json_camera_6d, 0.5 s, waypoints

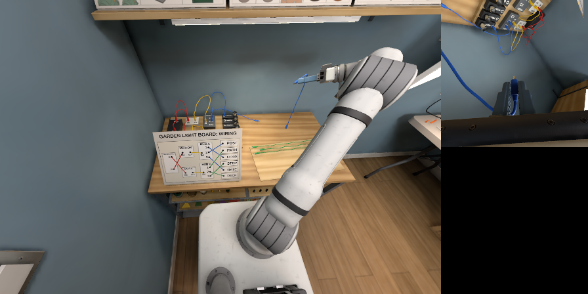R 372 -306 680, -84 -3 54, -53 29 -80, 11. Base. Camera 772, 0 -59 -80
{"arm": {"position": [0.372, -0.306, 0.680], "rotation": [0.132, 0.956, 0.262, -0.528, 0.291, -0.798], "gripper": 0.011}, "base": [0.000, 0.000, 0.000]}

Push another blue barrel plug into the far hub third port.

{"arm": {"position": [0.371, -0.304, 0.680], "rotation": [0.129, 0.959, 0.254, -0.533, 0.283, -0.798], "gripper": 0.000}, "base": [0.000, 0.000, 0.000]}
